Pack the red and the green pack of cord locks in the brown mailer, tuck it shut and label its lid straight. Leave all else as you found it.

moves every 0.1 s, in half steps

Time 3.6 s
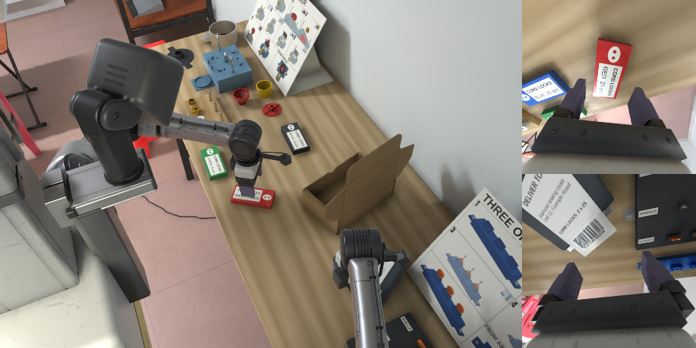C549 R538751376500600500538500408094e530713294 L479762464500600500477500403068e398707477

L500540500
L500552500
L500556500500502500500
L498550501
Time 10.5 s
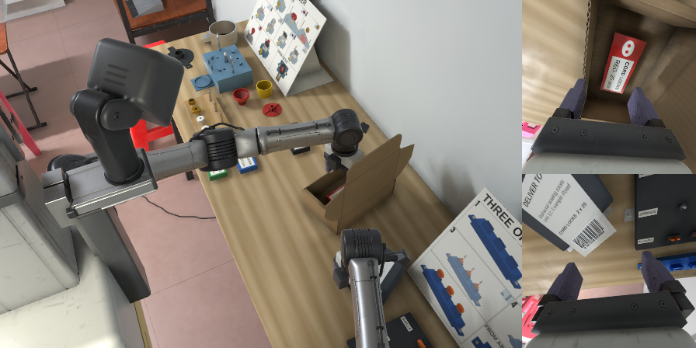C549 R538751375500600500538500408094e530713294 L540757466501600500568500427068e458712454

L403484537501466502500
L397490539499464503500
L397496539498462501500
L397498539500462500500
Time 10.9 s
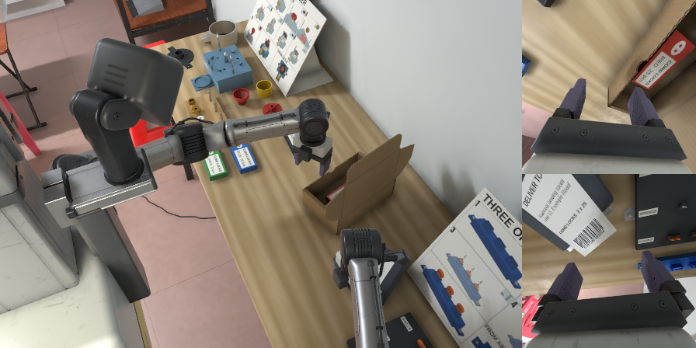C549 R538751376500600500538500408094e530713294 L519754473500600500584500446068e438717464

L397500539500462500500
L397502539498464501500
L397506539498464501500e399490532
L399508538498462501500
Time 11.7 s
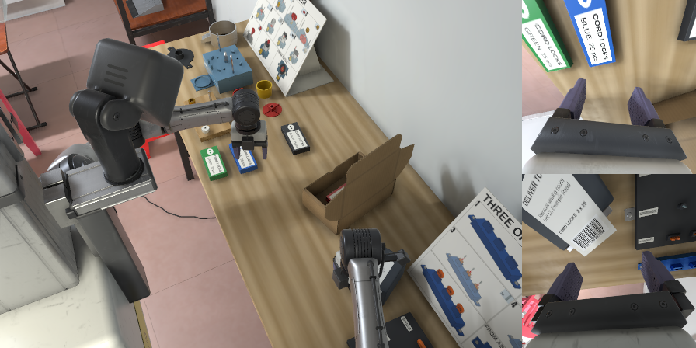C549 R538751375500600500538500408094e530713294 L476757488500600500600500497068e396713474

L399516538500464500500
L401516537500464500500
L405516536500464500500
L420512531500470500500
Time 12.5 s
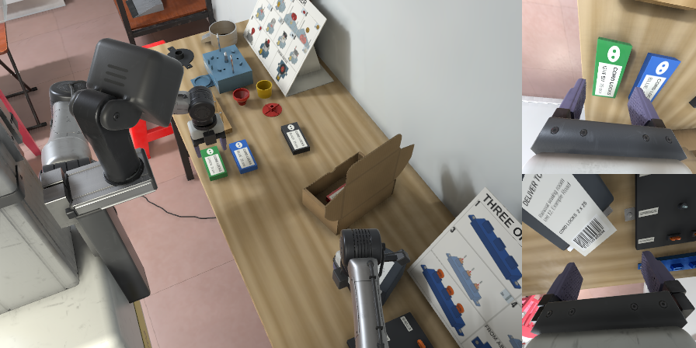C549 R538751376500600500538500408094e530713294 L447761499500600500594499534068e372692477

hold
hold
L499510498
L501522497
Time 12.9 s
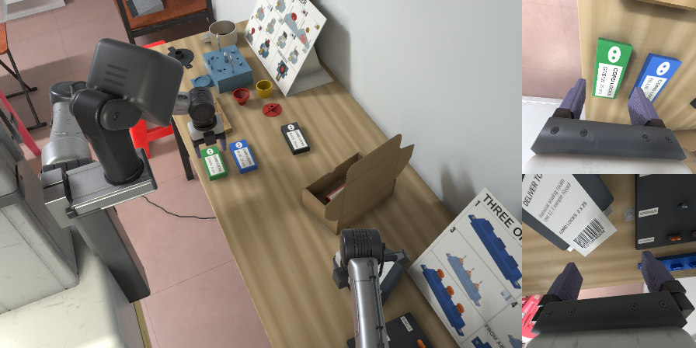C549 R538751376500600500538500408094e530713294 L447763499500600500594500533068e372693477

L501540497
L502550499500502500500
L500556500
L502550499
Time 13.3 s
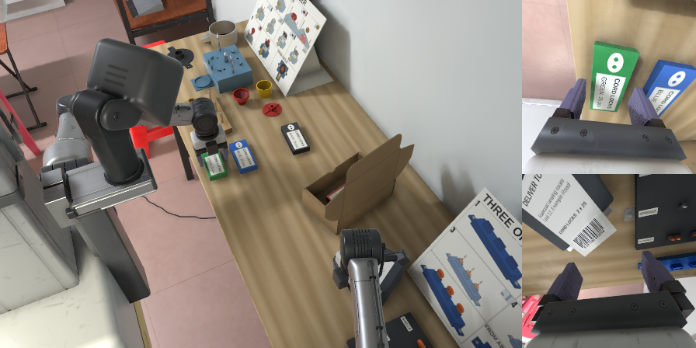C549 R538751376500600500538500408094e530713294 L447773498500600500595500533068e373701474

L500538500
L500524500
hold
hold
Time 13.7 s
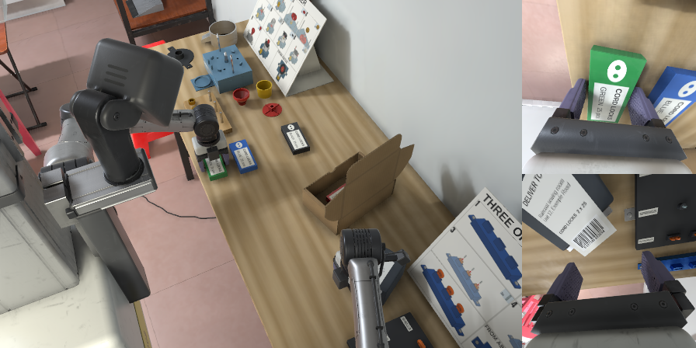C549 R538751376500600500538500408094e530713294 L447777498500600500595500533068e374705473

hold
L500500500
L500500500500500500460
R494498502503498497500 L500500500500500500460
R488496502506496492500 L500500500500500500460
R476496504512494485500
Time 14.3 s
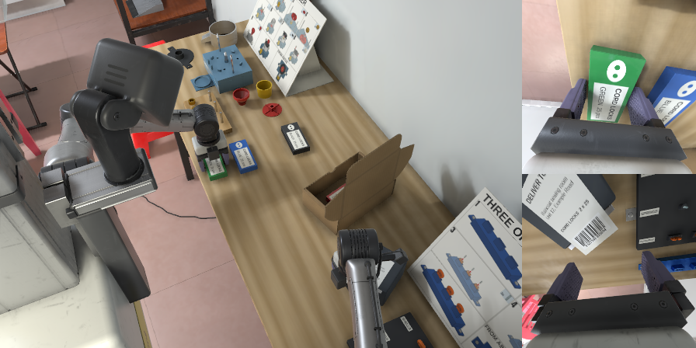C549 R537751376503600502539501408094e530713294 L447777498500600500595500533062e374705473

R464492506516490479500 L500500500500500500460
R457490509518488474500 L500500500500500500490
R457488509520488472500 L500500500500500500490
R455486510522488471500 L500500500500500500490
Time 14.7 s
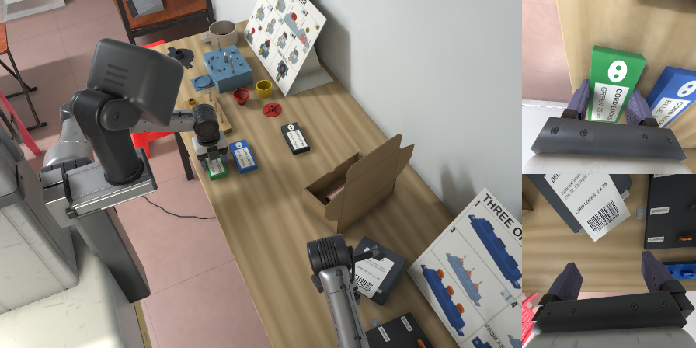C549 R529749377519597516547505412094e530715290 L447777498500600500595500533055e374705473

R455484510522486473500
R455484510520486474500
R455486510520488472500
R453486510522488471500 L500492500
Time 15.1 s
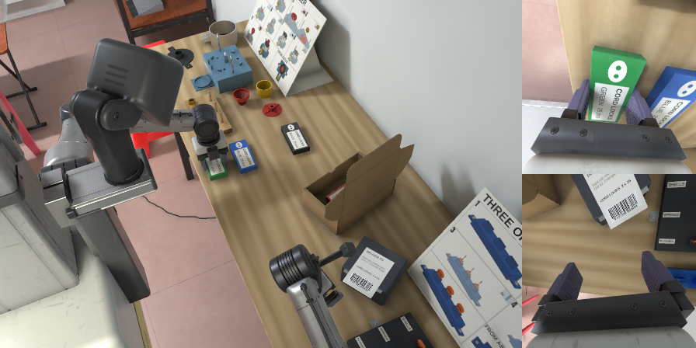C549 R521746379533589531555508417094e528718287 L447777498500600500595500533055e374705473

R453484510522488471500e495510498 L500478500
R453484510522486471500 L500458500
R453484510522486471500 L503442501
R453486510520488474500 L513434495500504500500
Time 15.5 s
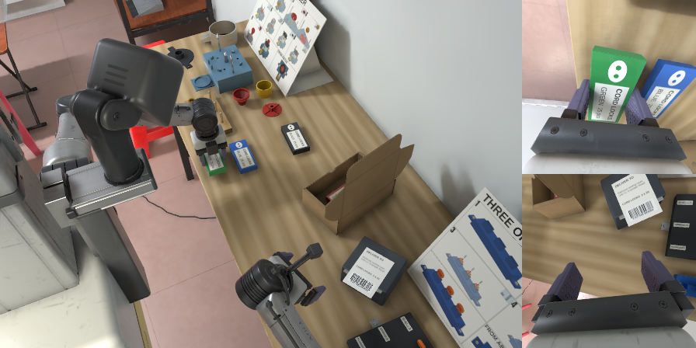C549 R509742381548572550566508425094e526721287 L448770498500600500595500533055e373700475

R452486509520488474500 L528438490498510501500
R452488509522486471500 L557450480498520501500
R452490509522486471500e489516510 L578464470500528500500
R452490509522488471500e488516513 L593474463500534500500
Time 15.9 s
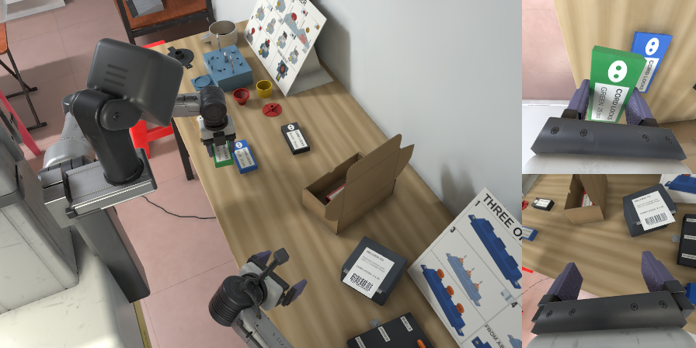C549 R499740383555553564574505432094e524725289 L458759495500600500598500520055e379702476

R454492508522488471500e486516514 L599478463500536500500
R458496507517488477500 L600480464500536500500
R466498506515490482500 L600484464502536499500
R480498503509494488500 L601488462500536500500
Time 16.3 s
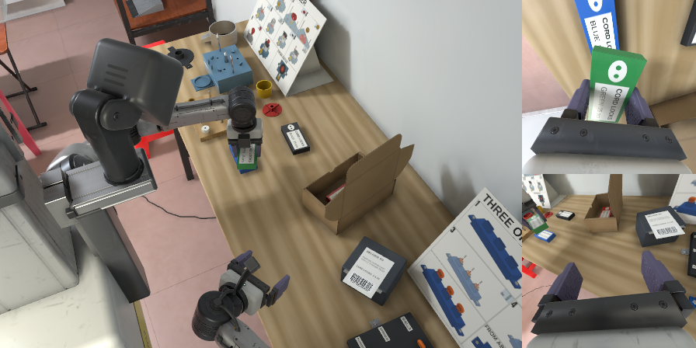C549 R491738384557535574579501438094e521728291 L476755488500600500600500497055e398713474

R492500501504498494500 L601490462500536500500
L602492464499536498500
R501500502 L600494464499536498500
L599496463500536500500
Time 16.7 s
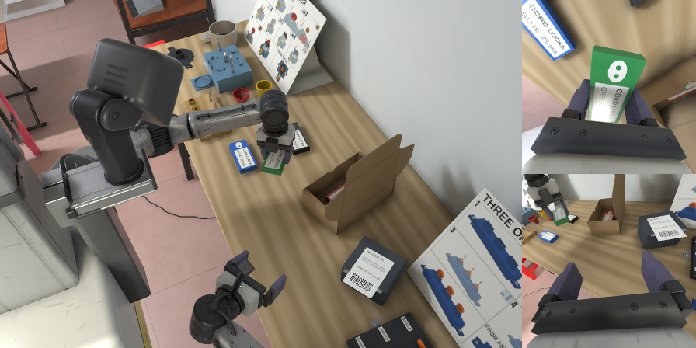C549 R489738384558531576580500440094e520729291 L500753480500600499595500468055e419717470

L599498463502536499500
L601500462502536499500
L601502462500536500500
L601502462499536498500
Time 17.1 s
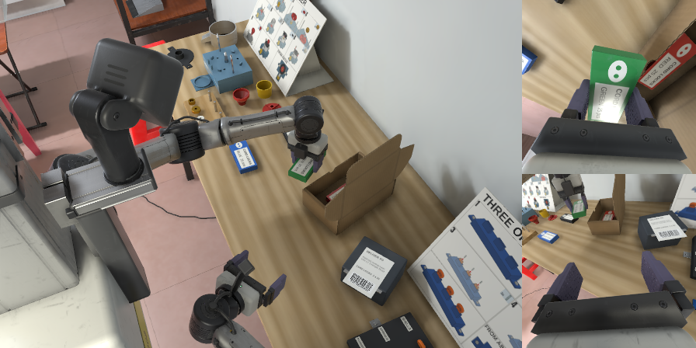C549 R489738384558531576580500440094e520729291 L521753472499600500583500444055e440716463

L599504463499536498500
L595506464502536499500
L588506467502532499500
L568504476501524497500
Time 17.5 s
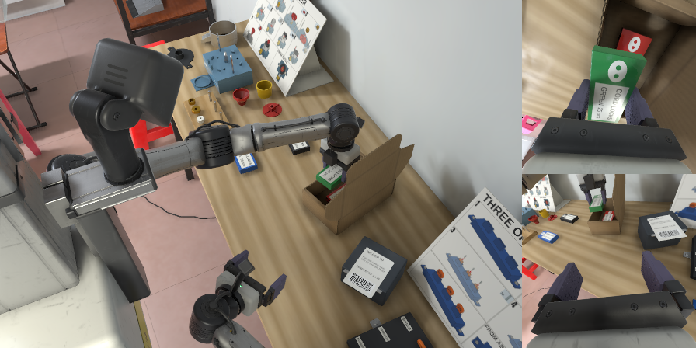C549 R489738384558531576580500440094e520729291 L541754465499600500566500425055e460711453

L545502484499516498500
L519502493500508500500
L506502498
hold
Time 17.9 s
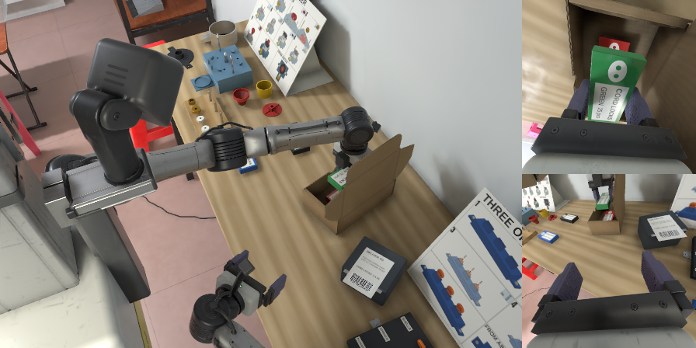C549 R489738384558531576580500440094e520729291 L547755463500600500560500420055e467708448

hold
L500506500
L500516500
L500532500
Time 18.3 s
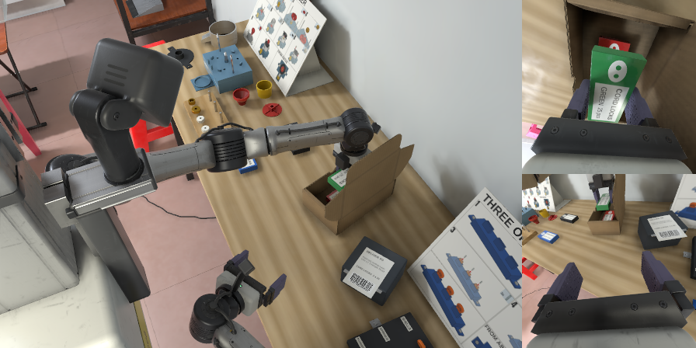C549 R489738384557531576580500440094e520729291 L547756463500600500560500420055e467709448

L500546500
L502552499
L502550499
L502542499
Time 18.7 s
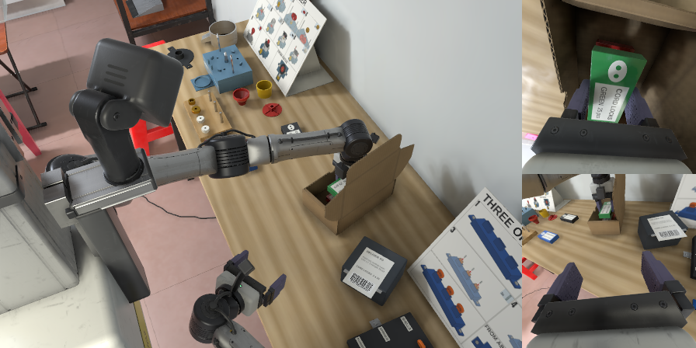C549 R489738384557531576580500440094e520729291 L547766463500600500560500420055e468711444

L500532500
L500522500
L500514500
hold
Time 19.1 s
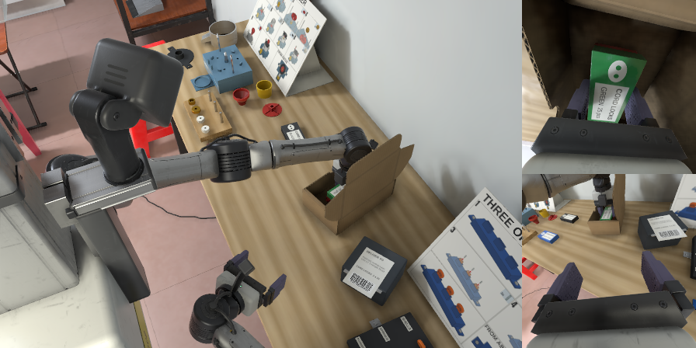C549 R489738384557531576580500440094e520729291 L547772463500600500560500420055e469712442

hold
hold
R500500500500500500460 L498500501500498500513
R500500500500500500460
R500500500500500500460
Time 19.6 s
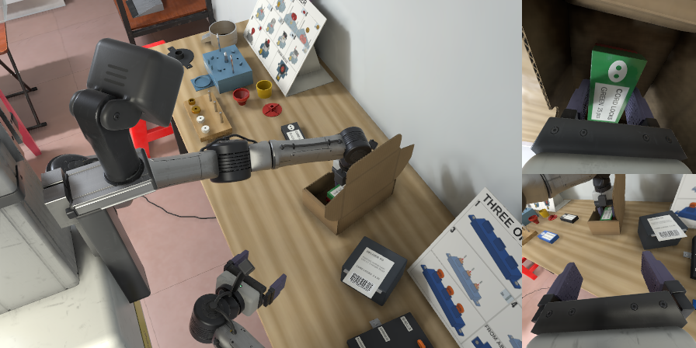C549 R489738384557531576580500440094e520729291 L547772463500600500561500421061e469712442

hold
R500500500500500500460
hold
hold
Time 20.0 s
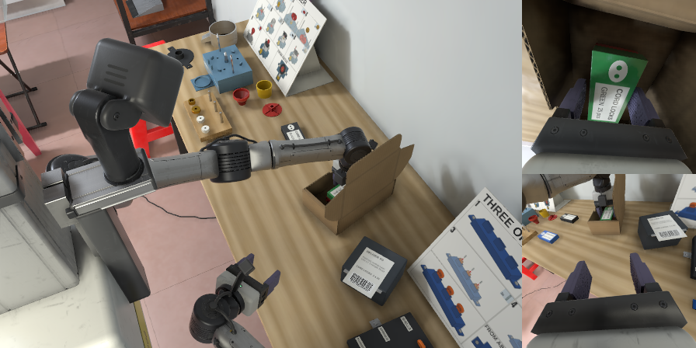C549 R489738384557531576580500440058e520729291 L547772463500600500561500421068e469712442

hold
hold
hold
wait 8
L500496500
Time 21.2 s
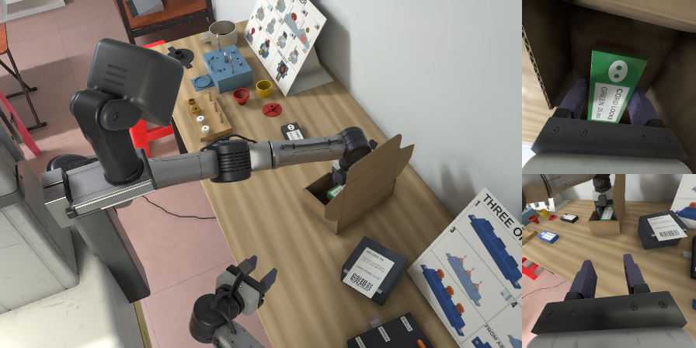C549 R489738384557531576580500440045e520729291 L547772463500600500561500421068e469712442

L500488500
L501470502
L501448504
L498442513
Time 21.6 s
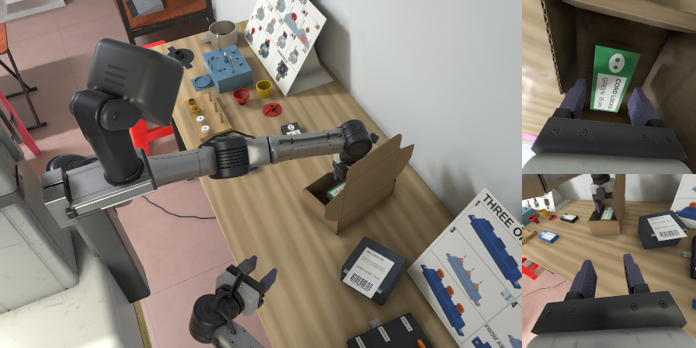C549 R489738384557531576580500440045e520729291 L547764463500600500561500421068e468711445

L492452531
L486470550
L485486565
L486498562
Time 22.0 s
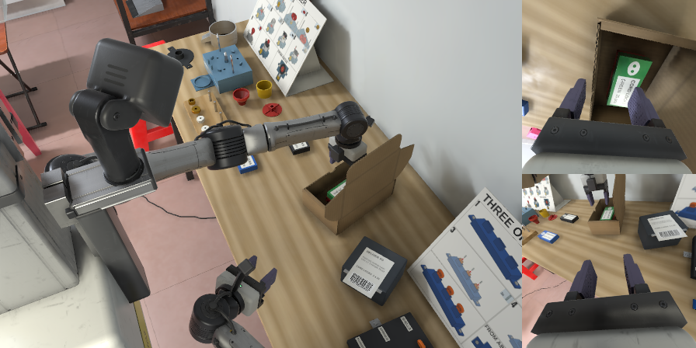C549 R489738384557531576580500440045e520729291 L544758474500600500561500421068e467707449

L491502546
L494502525
hold
L499500503
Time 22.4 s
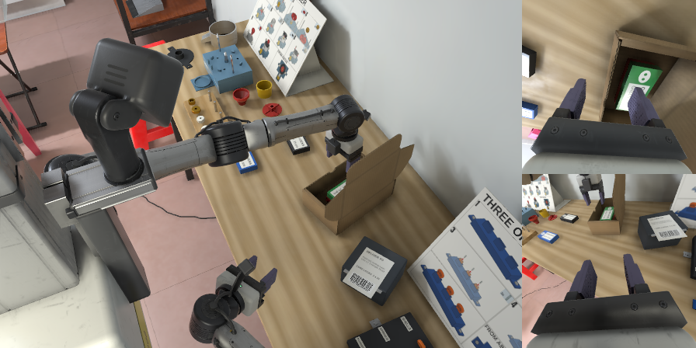C549 R489738384557531576580500440045e520729291 L543759479500600500561500421068e467705450

hold
hold
Re512484509
Re526462525
Re534446537
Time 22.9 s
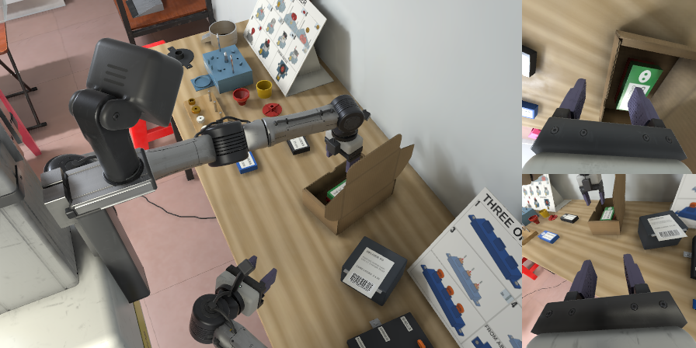C549 R489738384557531576580500440045e523725294 L543759479500600500561500421068e467705450

Re534440541
Re530438542
Re527436546
Re521442541
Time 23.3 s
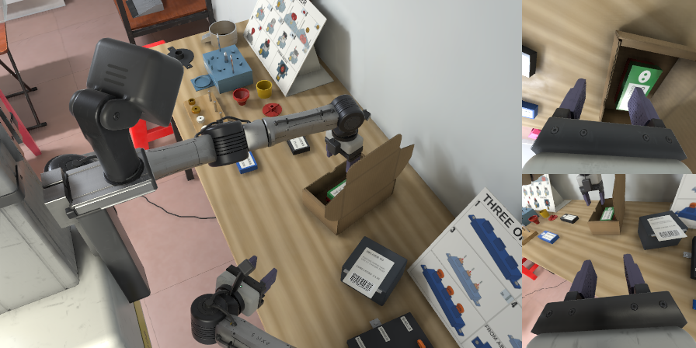C549 R489738384557530576580500440045e529712303 L543759479500600500561500421068e467705450

hold
R500500500
R499500498
hold
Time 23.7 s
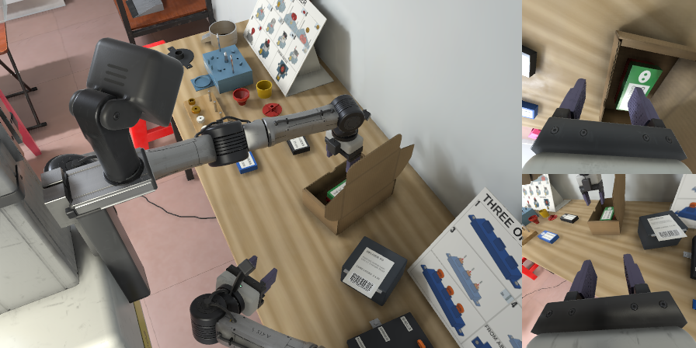C549 R489738384557531576580500440045e530708306 L543759479500600500561500421068e467705450

hold
L502506499500500500460
L502516499500500500460
L501528497500502500460
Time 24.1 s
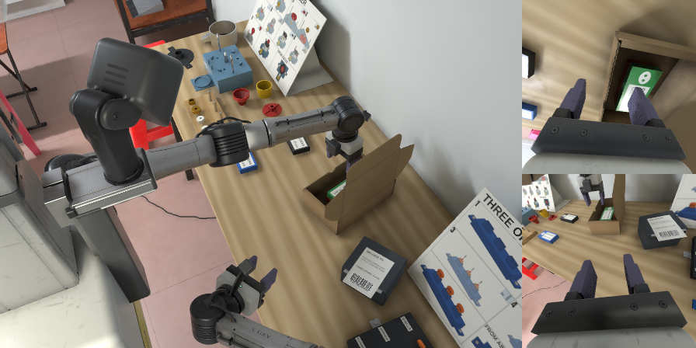C549 R489738384557531576580500440045e530708305 L543760479500600500561500421068e468705449

L499538498
L498536501500500500460
L500526500500500500460
L501512502500500500460
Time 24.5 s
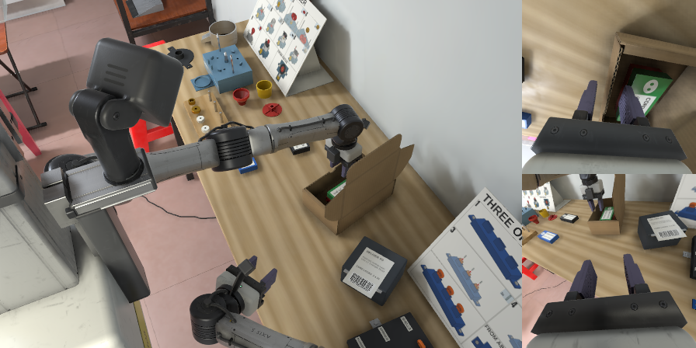C549 R489738384557531576580500440045e530708305 L543767479500600500561500420033e470705446

L501504502500500500467
hold
hold
L499500498
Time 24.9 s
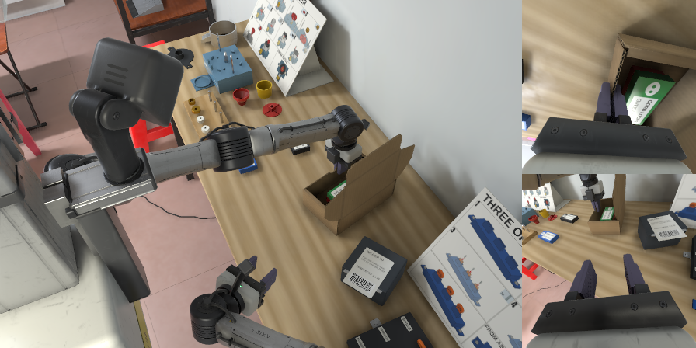C549 R489738384557531576580500440045e530708305 L543767479500600500561500420003e471705445

L495500498500498500500
L478500493500496500500e455528535
L457500488500492500500e428542553
L434500481500490500500
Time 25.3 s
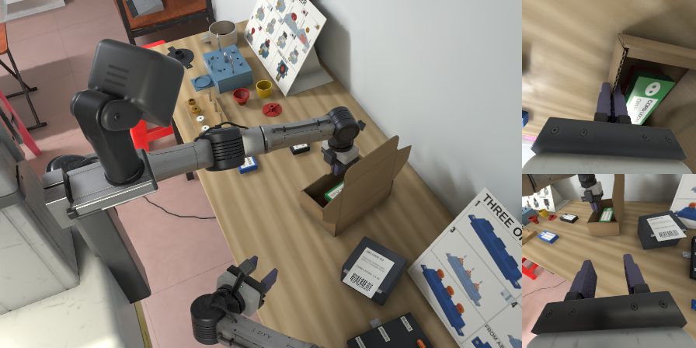C549 R489738384557531576580500440045e530709305 L539767477500600500563500422003e463710451

L421500475500486500500
L418500472500486500500
L420500473500486500500
L425500476500484500500
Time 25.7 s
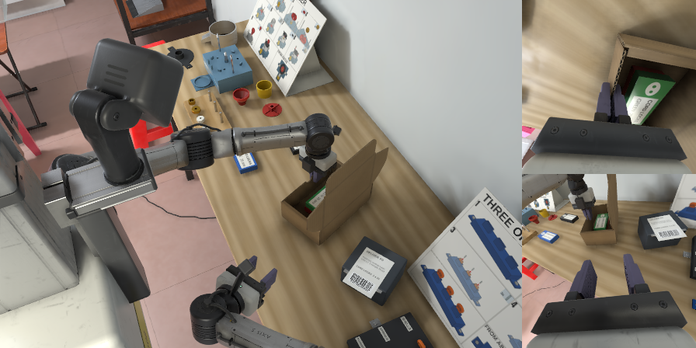C549 R489738384557531576580500440045e530709305 L523767472500600500570500429003e442719460

L428500477500484500500
L432500477500484500500
L435500479500486500500
L439500479500486500500
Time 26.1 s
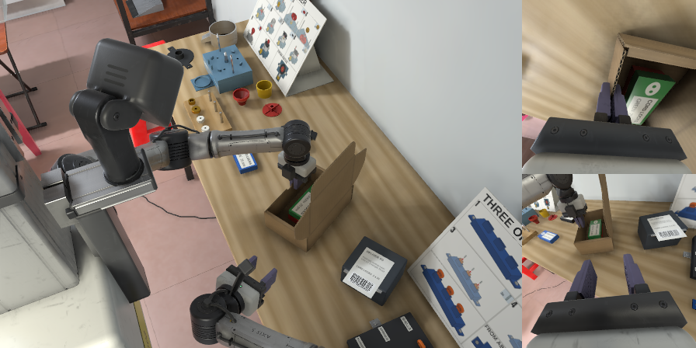C549 R489738384557531576580500440045e530709305 L509767467500600500578500438003e427723464

L444500480500486500500
R505500502 L448500480500484500500
R512500504500496500500e509484495 L453500483500484500500
R534502511500490500500e519466481 L460500484500486500500
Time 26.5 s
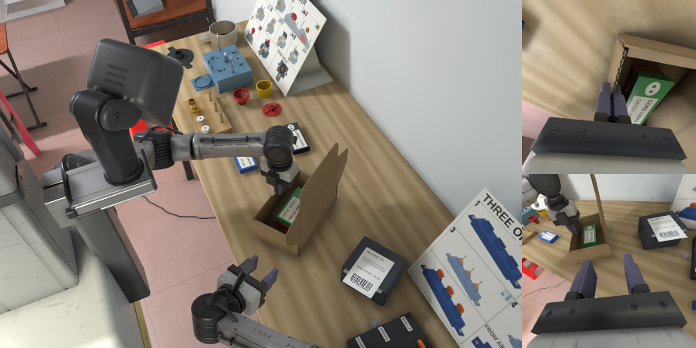C549 R490738385557531577580500441045e531707305 L498767462500600500585500447003e416724466

R555504518500484500500e527452463 L466500487500486500500
R572504523500480500500e530444453 L474500486500486500500
R575504524498478501500e526444455 L480500490500488500500
R561504521498482501500e519458464 L487500494
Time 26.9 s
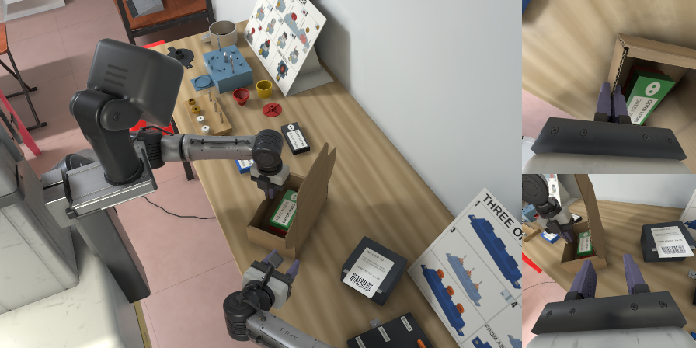C549 R503739389546531583587500451045e536697297 L492767460500600500590500456003e410725467

R541502515500486500500e511470477 L493500498500498500500
R520502508
hold
hold
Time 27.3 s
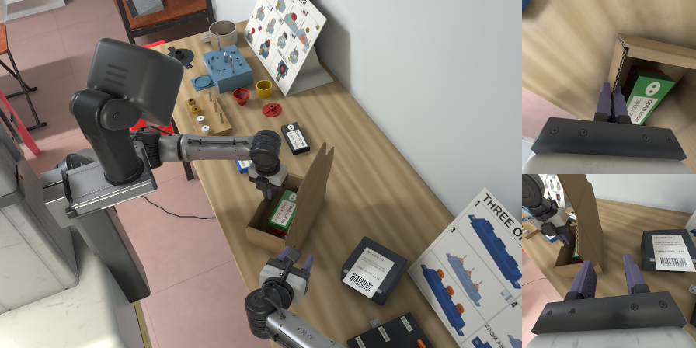C549 R509739392541531586590500457045e538693294 L491767459500600500590500456003e410725467

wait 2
R501500502
R502502506
R505502513
R506504517
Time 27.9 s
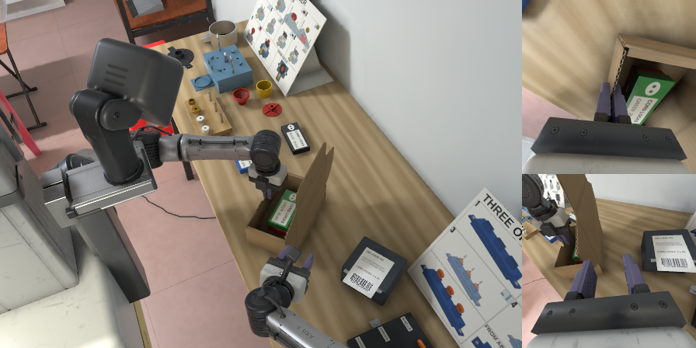C549 R509740393541531586590500457045e538693295 L491767459500600500590500456003e410725467

R509504520
R509504520
R509504518500502500500
R505504515
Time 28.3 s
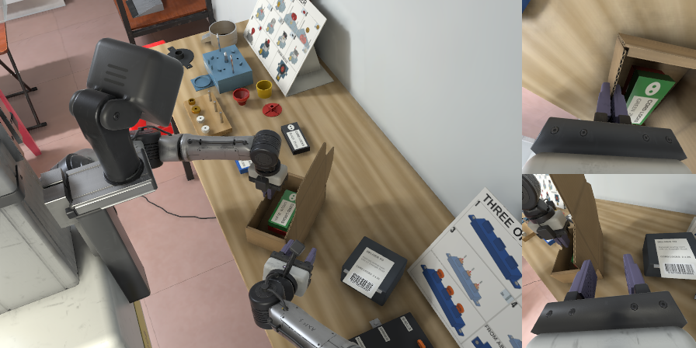C549 R511740397541531586590500457045e537694297 L491767459500600500590500456003e410725467

R504502511
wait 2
R500500500
hold
R498500501
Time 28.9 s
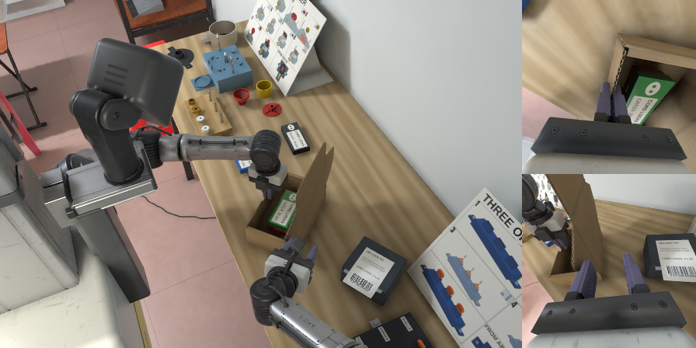C549 R512741398542531585590500456045e537694298 L491767459500600500590500456003e410725467

R491500505e498496513
R481500513
R471500527
R467500537
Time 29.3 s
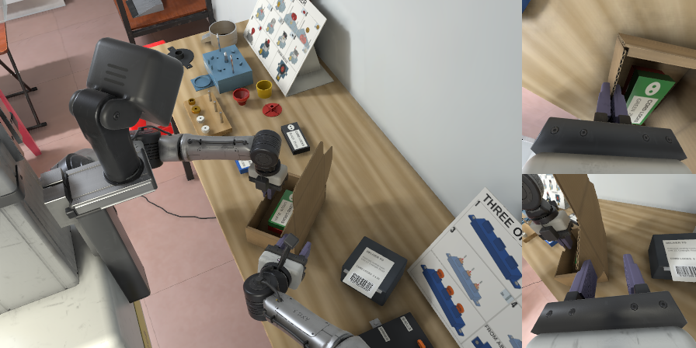C549 R507741402542531586590500456044e536695303 L491767459500600500590500456003e410724467

R471500549e485510552
R483500555e485502554 L502500499500498500500
R498500560e486498550
R513498559e488494543
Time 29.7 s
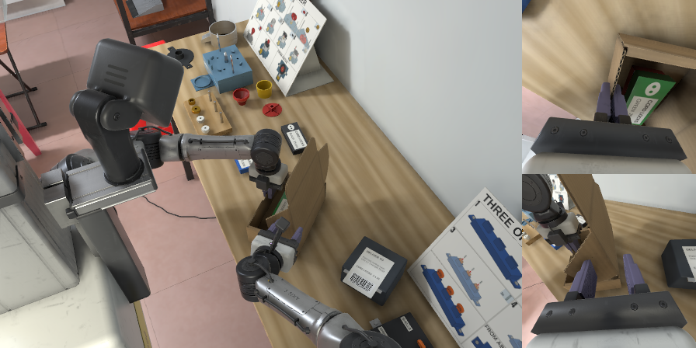C549 R504741413542531586590500456045e533696313 L491767460500600499591500458003e410725467

R523498558
R525500553
R520500539
R513500525
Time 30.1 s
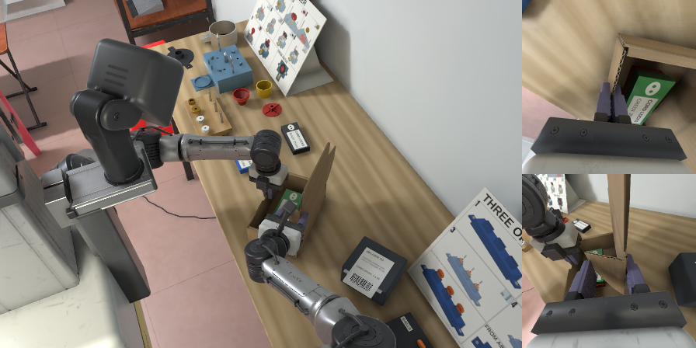C549 R508741423542531586590500456045e530696319 L491767460500600500591500458003e410725467

R507500513
hold
hold
R500500500500500500497
R502500499500500500490
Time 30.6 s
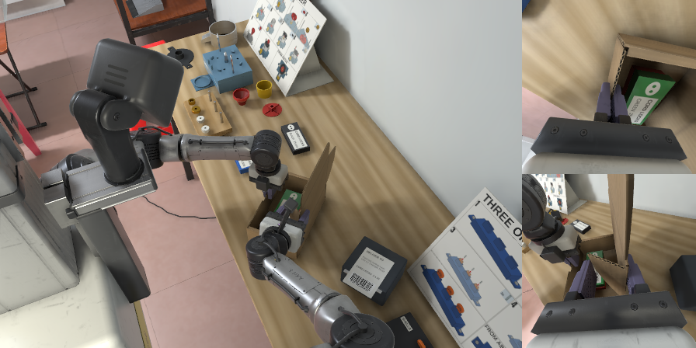C549 R509741424542531586590500456045e530696320 L491767459500600500591500458003e410725467

R502500499500500500490
R500500500500500500460
R500500500500500500490
R500500500500500500490
